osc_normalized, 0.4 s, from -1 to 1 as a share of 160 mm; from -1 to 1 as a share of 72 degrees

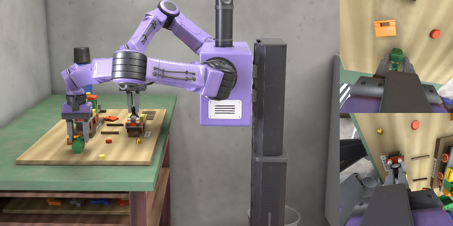R 380 -24 117, 0 0 -100, 100 3 0, 14. L 535 167 59, 0 0 -100, -100 -6 0, 41. Base. Camera 53 1684 526, 11 -96 -24, -99 -11 -2

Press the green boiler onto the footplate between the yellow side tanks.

[-0.004, -0.001, -0.033, 0.000, 0.000, 0.000, 1.00, 0.001, -0.003, -0.022, 0.000, 0.000, 0.000, 0.99, 0.000, 0.000, 0.000]
